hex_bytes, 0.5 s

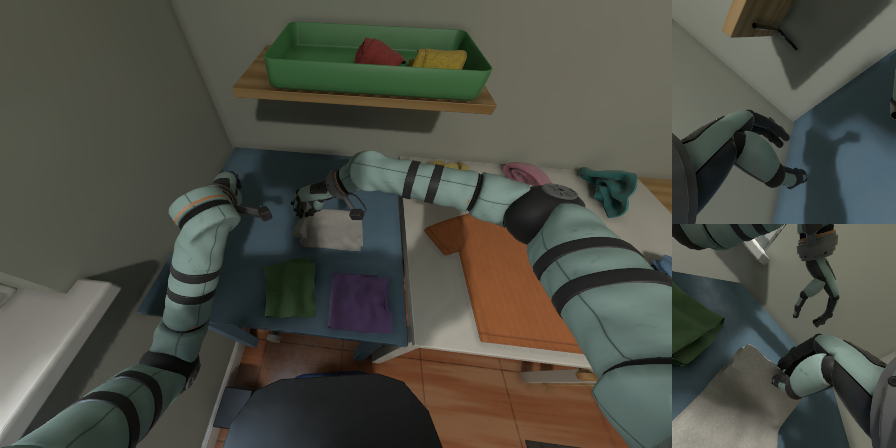R -73 451 349, -26 97 2, -96 -26 8, 0, tips 13 37 102, 18 48 105, 3 50 105. L -223 393 353, -11 93 36, 29 37 -88, 44, tips 12 -11 105, 18 -68 105, 3 -68 106. Base. Head -3 41. Camera 1265, 1 82 58, 100 -1 0

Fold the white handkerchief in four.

7EA5D17BA5F380780CFFF8008008007FF7F17FF8008008008048017FE80080080074E800800800800800800800800800800800800800800
